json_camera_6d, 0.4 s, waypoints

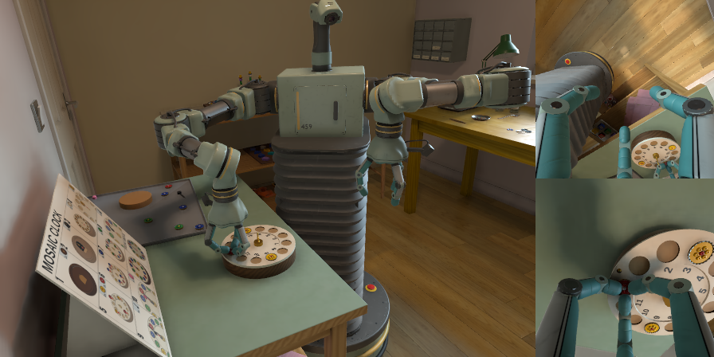R -88 182 941, 7 92 38, 97 -15 19, 12, tips 0 -14 131, 12 7 131, -12 7 132. L 294 34 951, 6 92 39, 24 37 -90, 80, tips 0 48 147, 42 -24 147, -41 -24 146. Base. Camera 1368, -6 -92 -39
{"right": {"position": [-0.088, 0.182, 0.941], "rotation": [-0.229, -0.359, 0.905, 0.971, -0.148, 0.188], "gripper": 0.012, "thumb": [0.000, -0.014, 0.131], "index": [0.012, 0.007, 0.131], "middle": [-0.012, 0.007, 0.132]}, "left": {"position": [0.294, 0.034, 0.951], "rotation": [0.970, -0.146, 0.196, 0.238, 0.367, -0.899], "gripper": 0.080, "thumb": [0.000, 0.048, 0.147], "index": [0.042, -0.024, 0.147], "middle": [-0.041, -0.024, 0.146]}, "base": [0.000, 0.000, 0.000]}

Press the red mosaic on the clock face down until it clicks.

{"right": {"position": [-0.088, 0.189, 0.944], "rotation": [-0.230, -0.365, 0.902, 0.971, -0.149, 0.188], "gripper": 0.029, "thumb": [0.000, -0.023, 0.133], "index": [0.019, 0.011, 0.133], "middle": [-0.020, 0.011, 0.134]}, "left": {"position": [0.294, 0.035, 0.950], "rotation": [0.969, -0.148, 0.195, 0.237, 0.368, -0.899], "gripper": 0.080, "thumb": [0.000, 0.048, 0.146], "index": [0.041, -0.024, 0.147], "middle": [-0.041, -0.023, 0.146]}, "base": [0.000, 0.000, 0.000]}
